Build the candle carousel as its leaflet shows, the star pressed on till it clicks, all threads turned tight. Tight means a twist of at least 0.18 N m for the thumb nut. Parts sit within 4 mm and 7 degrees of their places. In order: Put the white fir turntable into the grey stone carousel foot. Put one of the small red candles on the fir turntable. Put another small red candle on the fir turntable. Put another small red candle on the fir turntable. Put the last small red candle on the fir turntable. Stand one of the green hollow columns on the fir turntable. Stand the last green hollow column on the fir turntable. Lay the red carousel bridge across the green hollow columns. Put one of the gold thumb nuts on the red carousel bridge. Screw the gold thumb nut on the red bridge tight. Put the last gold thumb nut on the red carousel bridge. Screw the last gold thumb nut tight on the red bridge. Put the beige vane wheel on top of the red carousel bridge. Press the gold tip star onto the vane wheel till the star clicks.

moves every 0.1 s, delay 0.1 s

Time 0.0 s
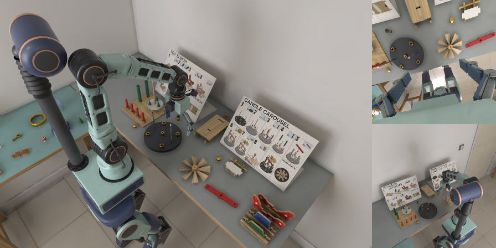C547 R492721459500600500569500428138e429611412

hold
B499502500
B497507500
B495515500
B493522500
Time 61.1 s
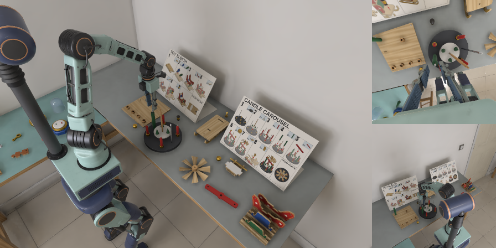C547 R454733511500600502571501429033e407617455

R495468540
R494481548
R492490553499500500500
R490496553499500500503e497518539
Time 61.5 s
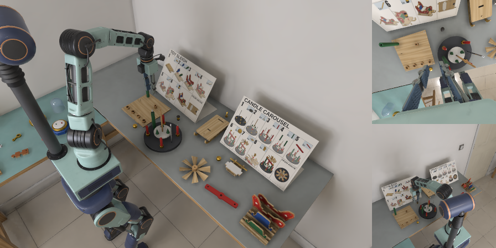C547 R452721529500600501571501429033e406618459

R487500553
R485504553
R486509551
R485513552
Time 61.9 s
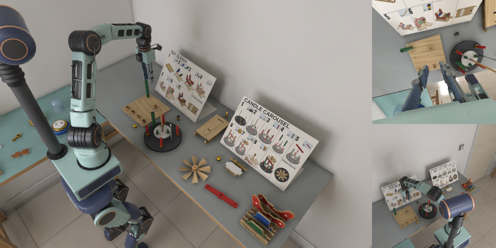C547 R446721552500600500571500429036e405627476

R486517550
R487521548
R488525545
R489530540
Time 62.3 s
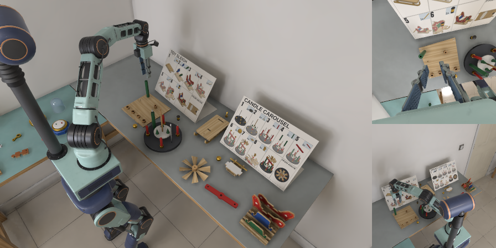C547 R440729573500600499571500429036e406641492

R492531529
R497528516501500499500
R499521507
R500514503
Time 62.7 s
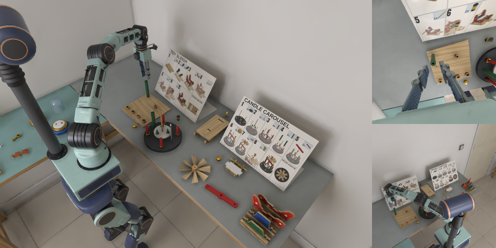C547 R437742584500600499571499429036e407656503

R500507500
hold
hold
hold
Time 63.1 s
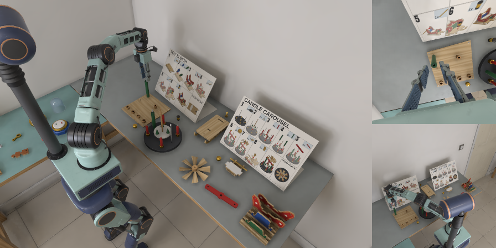C547 R437744584500600500571500429036e407657503

R501509500
R501518500501500501500
R501523500
R501520500
